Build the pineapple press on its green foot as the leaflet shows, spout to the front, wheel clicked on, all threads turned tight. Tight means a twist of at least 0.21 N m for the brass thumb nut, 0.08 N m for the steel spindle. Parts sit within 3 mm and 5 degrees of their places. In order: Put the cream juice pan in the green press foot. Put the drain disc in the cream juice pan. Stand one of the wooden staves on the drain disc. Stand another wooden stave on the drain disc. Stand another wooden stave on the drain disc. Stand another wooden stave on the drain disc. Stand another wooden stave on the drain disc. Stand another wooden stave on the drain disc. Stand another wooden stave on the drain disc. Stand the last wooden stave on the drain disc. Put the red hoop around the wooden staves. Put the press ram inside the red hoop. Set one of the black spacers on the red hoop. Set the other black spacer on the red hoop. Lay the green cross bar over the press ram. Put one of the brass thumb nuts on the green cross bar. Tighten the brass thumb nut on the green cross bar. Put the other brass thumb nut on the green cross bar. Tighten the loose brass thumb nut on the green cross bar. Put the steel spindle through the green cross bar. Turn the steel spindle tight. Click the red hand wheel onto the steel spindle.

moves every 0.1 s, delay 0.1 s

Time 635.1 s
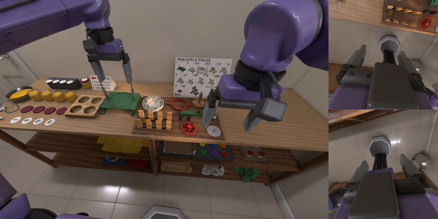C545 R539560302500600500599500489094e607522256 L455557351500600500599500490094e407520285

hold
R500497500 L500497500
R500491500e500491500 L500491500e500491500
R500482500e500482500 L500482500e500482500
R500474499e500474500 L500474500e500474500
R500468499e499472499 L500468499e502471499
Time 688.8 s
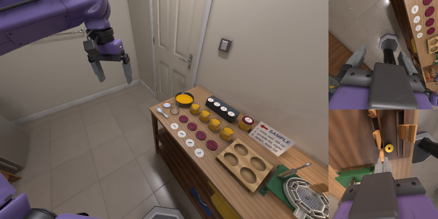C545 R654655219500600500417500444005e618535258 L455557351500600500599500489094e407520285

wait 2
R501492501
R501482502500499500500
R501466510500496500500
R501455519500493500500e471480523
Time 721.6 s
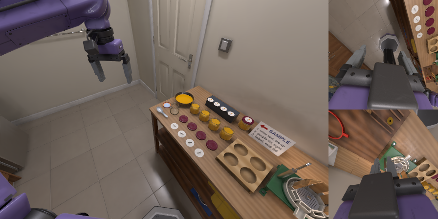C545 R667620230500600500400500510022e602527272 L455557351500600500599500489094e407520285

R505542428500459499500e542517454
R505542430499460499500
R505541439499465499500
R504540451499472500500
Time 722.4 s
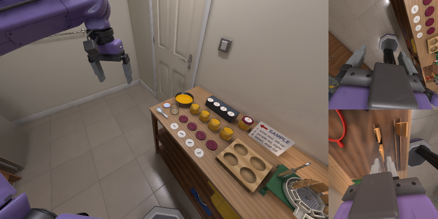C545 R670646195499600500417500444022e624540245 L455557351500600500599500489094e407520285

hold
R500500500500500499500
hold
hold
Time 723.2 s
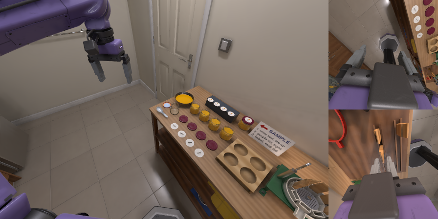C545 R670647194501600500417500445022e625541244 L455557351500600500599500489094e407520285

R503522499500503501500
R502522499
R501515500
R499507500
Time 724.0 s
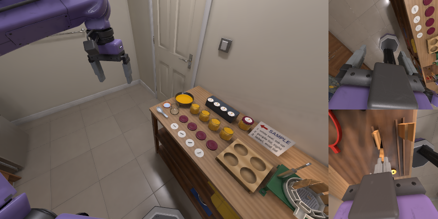C545 R671655194500600500415500447005e628545241 L455557351500600500599500489094e407520285

hold
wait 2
R499491501
R498480505500498500500
R495468517500489499500
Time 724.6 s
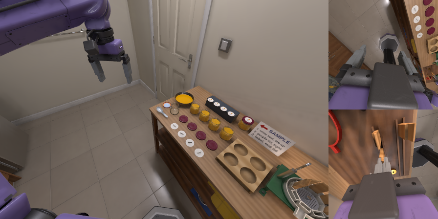C545 R671654194499600500415499447005e628545242 L455557351500600500599500489094e407520285

R490462531500476500500
R485463549500461500500
R481467562500450500500e464462533
R479471569500443500500e459464533
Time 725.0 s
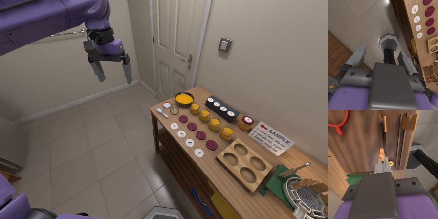C545 R668643203501600500430500429005e621534249 L455557351500600500599500489094e407520285

R478473571500441501500
R479475572500440501500
R479475572500440501500
R479476571500440501500
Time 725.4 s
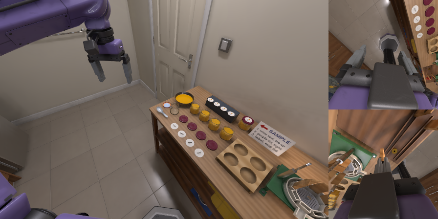C545 R661633227501600499491500400005e606522259 L455557351500600500599500489094e407520285

R478476571500440501500e458479511
R478476571501440501500e460482508
R479477571501440500500
R480479568501443500500
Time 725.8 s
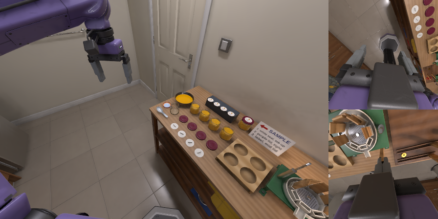C545 R653624252501600499559499419005e591514264 L455557351500600500599500489094e407520285

R482483563500448500500
R485497551500461500500
R489514539500474501500
R494536523501486501500
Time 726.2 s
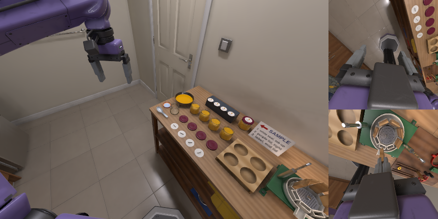C545 R647619274501600500595499470005e582511264 L455557351500600500599500489094e407520285

R498549512
R500546503e525518512
R500534500e517514510
R500517499e508508506
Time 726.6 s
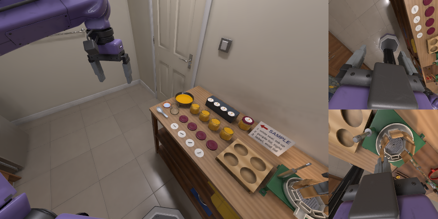C545 R645633280500600500598500482005e589516268 L455557351500600500599500489094e407520285

Re504503501
hold
hold
hold
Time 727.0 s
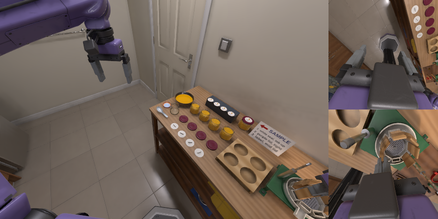C545 R645637280500600501598500482005e592518269 L455557351500600500599500489094e407520285

hold
R500500501
R499501502499500500500
R499503502
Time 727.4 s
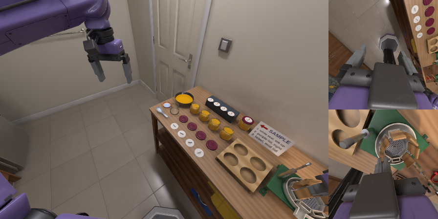C545 R645637280500600501598500482005e592518269 L455557351500600500599500489094e407520285

R499505501
R500506500
R500507500
R500507499
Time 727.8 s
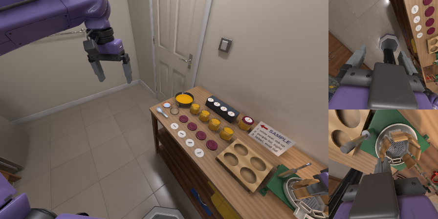C545 R645639280500600500598500482005e593519270 L455557351500600500599500489094e407520285

R500507500
R500507500
R500507500
R500507500
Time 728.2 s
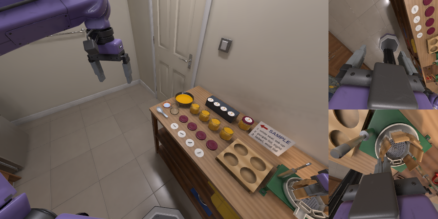C545 R645641280500600500598500482005e594520271 L455557351500600500599500489094e407520285

R500507500
R500505500
hold
R500501500500500500511
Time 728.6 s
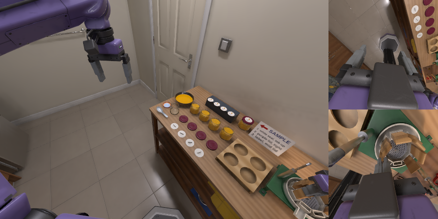C545 R645643280500600500598500482005e595521271 L455557351500600500599500489094e407520285

hold
R500501500
hold
hold
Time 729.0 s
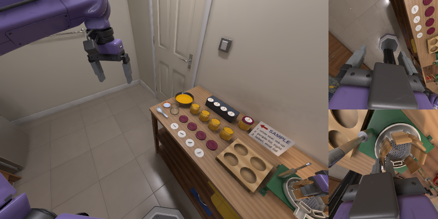C545 R645644280500600500598500482016e595521271 L455557351500600500599500489094e407520285

hold
R500491499
R501481498500500500506
R502471494500499500500
R502469487500498500500
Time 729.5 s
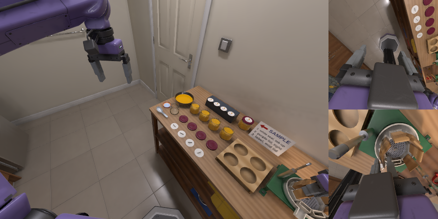C545 R645640280500600500598500482022e594520270 L455557351500600500599500489094e407520285

R504476471500495500500
R507486454500492500500
R511495437500488500500e513490467
R514499426500485500500e515495471
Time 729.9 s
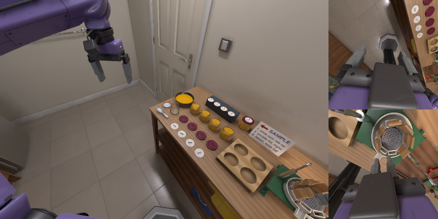C545 R647632269500600500599500488022e592514263 L455557351500600500599500489094e408520285

R514501420500483500500e516500479
R514502419499482500500e518506487
R513503419499482500500e522511491
R514505419499482500500e527516493
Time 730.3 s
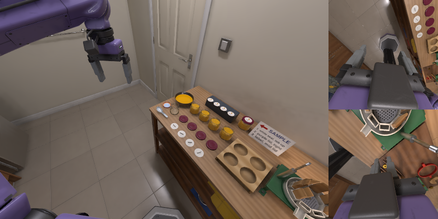C545 R652633239500600501599500511022e599515254 L455557351500600500599500489094e407520285

R515507418499482499500e532521492
R515509418499482499500e536525488
R516510418499482499500e537528481
R515510418499482500500e537531475
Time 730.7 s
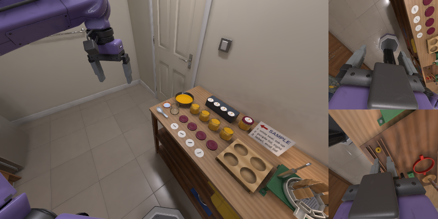C545 R657635214500600501595500530022e607520251 L455557351500600500599500489094e407520285

R515510418499483500500e538537474
R514511420499483499500e537543474
R514515427499485499500e535549477
R512519438499487499500e530551479
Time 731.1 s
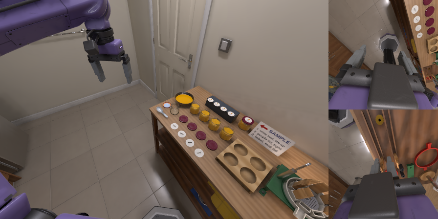C545 R662639186499600501587500549022e621532242 L455557351500600500599500489094e407520285

R508520458499492499500
R505519477e510522484
R502513492e503507489
hold
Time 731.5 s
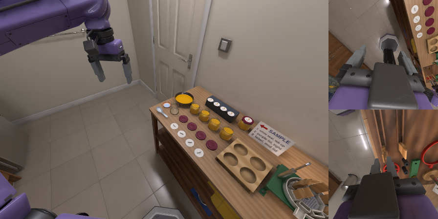C545 R664646172500600500582500557022e629546234 L455557351500600500599500489094e407520285

hold
hold
R501500500
hold
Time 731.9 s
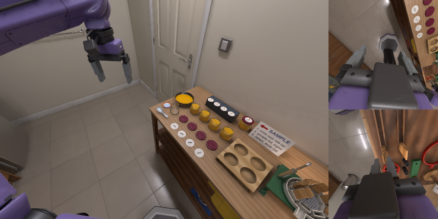C545 R664646172500600500582500557022e629546233 L455557351500600500599500489094e407520285

hold
hold
R500508500
R501517500e502505489
R501524500e502505485
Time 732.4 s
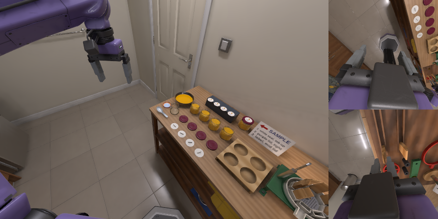C545 R665648172500600500582500557022e629546233 L455557351500600500599500489094e407520285

R501522500501499500500e501504484
R500515500e501504490
Re500502495
hold
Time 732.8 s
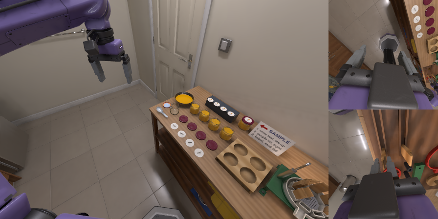C545 R664655172500600501582500557022e629549229 L455557351500600500599500489094e407520285

R500499501499500500478
hold
hold
hold
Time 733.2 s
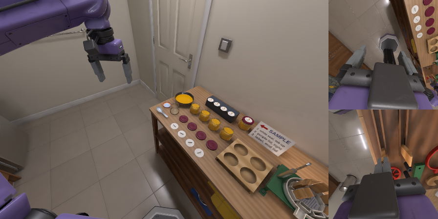C545 R665655172500600500582500557005e629548228 L455557351500600500599500489094e407520285

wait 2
R500491501
R499481504500502500500e498492512
R498468516500511500500e495486527
R496462530501522500500e492483542
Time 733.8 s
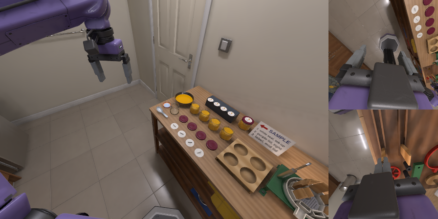C545 R664651173500600500583500556005e628546232 L455557351500600500599500489094e407520285

R495463550501536500500e485476551
R493467564501547500500e478473554
R493472573501554501500
R492473576501557501500
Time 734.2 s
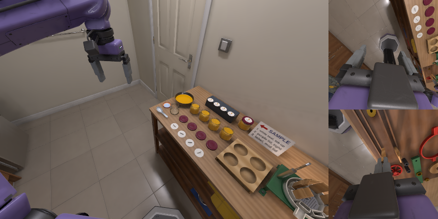C545 R663640187501600500597499524005e624539246 L455557351500600500599500489094e407520285

R492473576501558501500
R492473576501558501500
R492472576501558501500
R492472576501558501500
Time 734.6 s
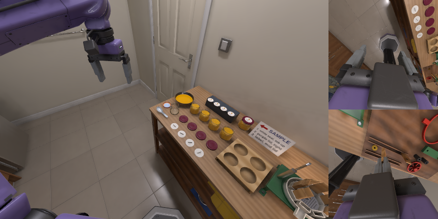C545 R661630213501600500590499457005e611531265 L455557351500600500599500489094e407520285

R492472576501558501500e452495542
R492473575501558500500e453498537
R493475572501555500500e455501531
R494479568501550500500e460501524
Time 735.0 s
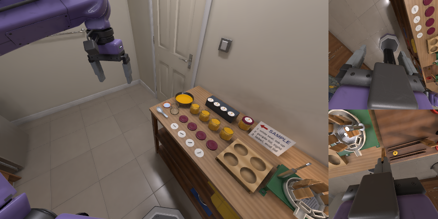C545 R658620242501600500534499406005e591528282 L455557351500600500599500489094e407520285

R495486558501539501500e469503518
R496494547501528501500
R498512533501518500500
R499530521501512500500
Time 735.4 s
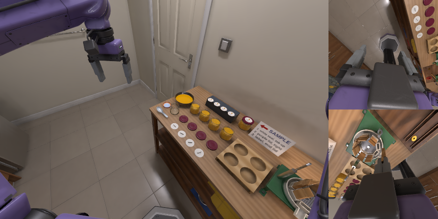C545 R656615260500600500492500400005e583529287 L455557351500600500599500489094e407520285

R499546511e512519509
R500553504e517522509
R500545501e515520507
R500532500
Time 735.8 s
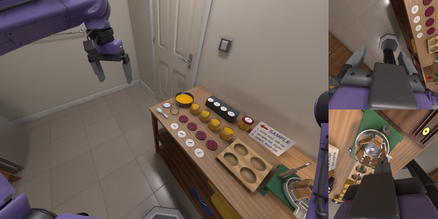C545 R655631266500600500482500402005e587537291 L455557351500600500599500489094e407520285

R500515500
hold
hold
R500500500
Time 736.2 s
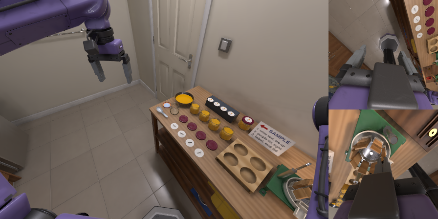C545 R655637266500600500482500402005e588539291 L455557351500600500599500489094e407520285

hold
hold
hold
R499501500
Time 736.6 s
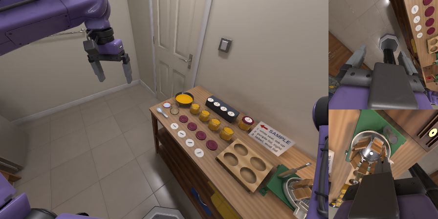C545 R655637266500600500482500402005e588539291 L455557351500600500599500489094e407520285

R498502500499500500500
R499504500
R500505500
R500506501
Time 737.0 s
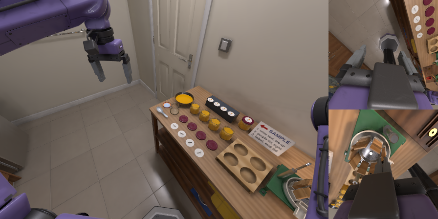C545 R655638266500600500482500402005e588539292 L455557351500600500599500489094e407520285

R500506500
R500506500
R500506499
R500506500
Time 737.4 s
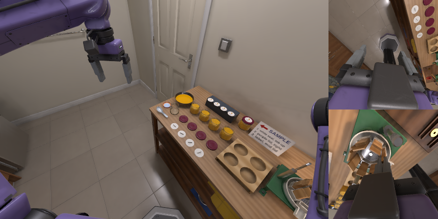C545 R655640266500600500482500402005e589540292 L455557351500600500599500489094e407520285

R500506500
R500506500
R499506500
R499506500
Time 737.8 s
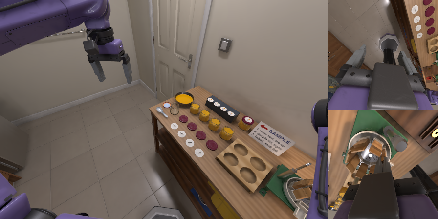C545 R655642266500600500482500402005e590541292 L455557351500600500599500489094e407520285

R500505500
hold
R500502500500500500511
hold
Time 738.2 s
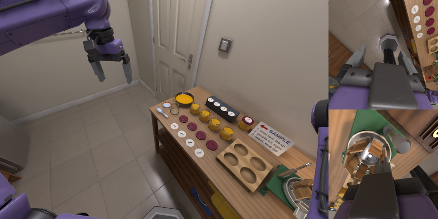C545 R655644266500600500482500402008e591542292 L455557351500600500599500489094e408520285

hold
hold
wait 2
R501492499
R501483498500500500506e493493500
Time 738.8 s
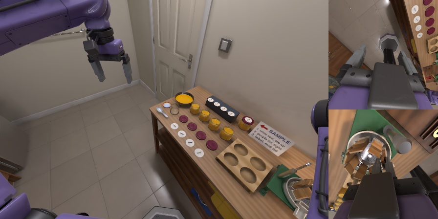C545 R655643266500600499482499402016e591541292 L455557351500600500599500489094e407520285

R502472495500501500500e491489498
R502469489500503500500e494488496
R506475475500506500500e505489491
R511485461500508500500e517494487
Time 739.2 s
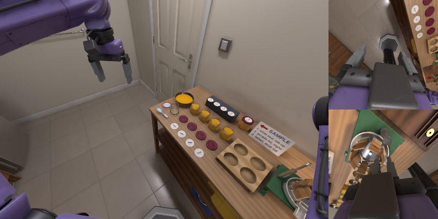C545 R656634262500600500479500402022e589537290 L455557351500600500599500489094e407520285

R515495448500512500500e529499483
R518499440500515500500e536503479
R520501434500518500500e541505474
R520503429500520500500e544509469
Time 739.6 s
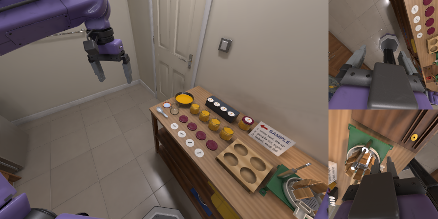C545 R661632246500600500466500406022e596537286 L455557351500600500599500489094e407520285

R520505426500521500500e545512464
R520507424500521500500e545515460
R521510424500521500500e544518455
R521512424500522499500e541521452
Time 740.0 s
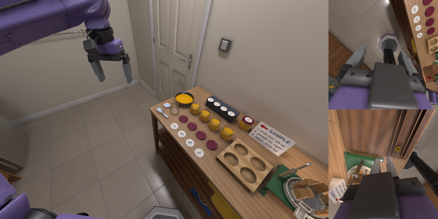C545 R669635217499600501441500419022e616542269 L455557351500600500599500489094e407520285

R522513424500522499500e537525449
R521514426499521499500
R519517434499518499500
R515521446499514499500
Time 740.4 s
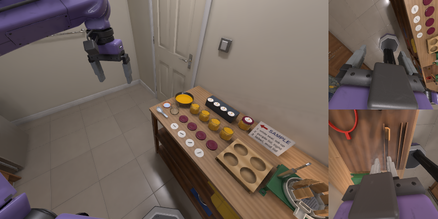C545 R675639194499600501424500435022e626549256 L455557351500600500599500489094e407520285

R510522465500509499500
R506520482
R503513495
hold
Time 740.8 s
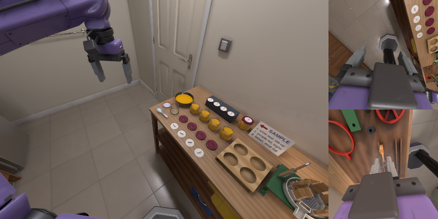C545 R679646182500600501418500443022e631557243 L455557351500600500599500489094e407520285

R500501500
hold
hold
hold
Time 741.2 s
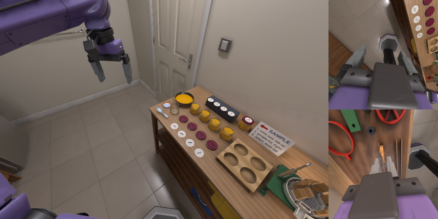C545 R679647182500600501418501443022e632558242 L455557351500600500599500489094e407520285

hold
hold
R501508500499500500500
R501516500
R501521500
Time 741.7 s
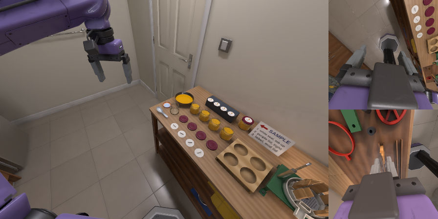C545 R679648182500600500418500443022e632558242 L455557351500600500599500489094e407520285

R501520500
R500513500
R500507500
hold
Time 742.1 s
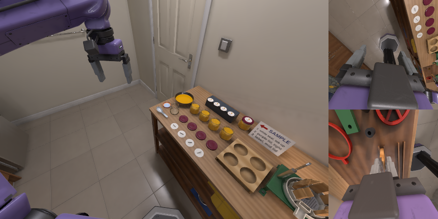C545 R679655182500600500418500443022e632561240 L455557351500600500599500489094e407520285

R500500500500500500478
hold
hold
hold
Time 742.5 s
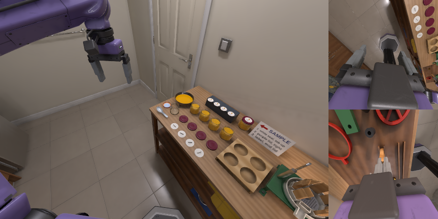C545 R679655182500600500418500443005e633561240 L455557351500600500599500489094e407520285

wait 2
R499491501
R498480504500498500500
R495468514500488500500
R490462527500475500500
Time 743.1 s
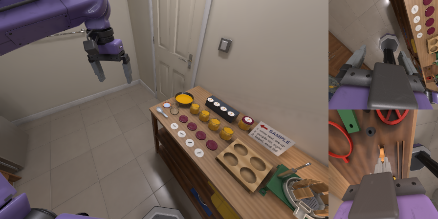C545 R679649183500600500420500440005e631558243 L455557351500600500599500489094e407520285

R485464540500460500500
R482470549500449501500e479471544
R481476553500443501500e475473544
R480478554500441501500e472476543
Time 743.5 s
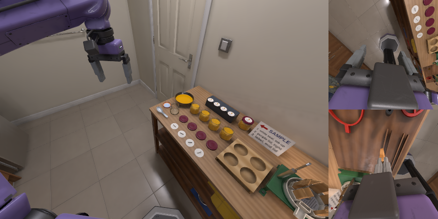C545 R674639196501600500455500411005e627549253 L455557351500600500599500489094e407520285

R480478554500441501500e468475540
R480478555500441501500e465476538
R480478555500441501500e463477535
R480478555500441501500e460479532
